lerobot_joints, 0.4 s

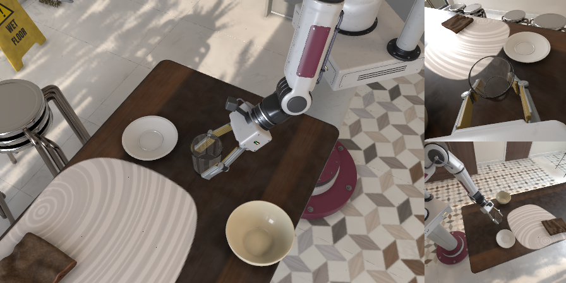R joints -45 49 115 60 -38 -19, 550 313 40, 75 -2 -67, -3 -100 0, 73. Camera 692 875 913, -16 -57 -81, -96 27 0
{"j1.pos": -44.5, "j2.pos": 48.8, "j3.pos": 114.7, "j4.pos": 59.9, "j5.pos": -38.2, "j6.pos": -18.9, "grip.pos": 51}

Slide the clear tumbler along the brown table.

{"j1.pos": -46.8, "j2.pos": 45.1, "j3.pos": 129.5, "j4.pos": 61.3, "j5.pos": -45.3, "j6.pos": -6.2, "grip.pos": 44}
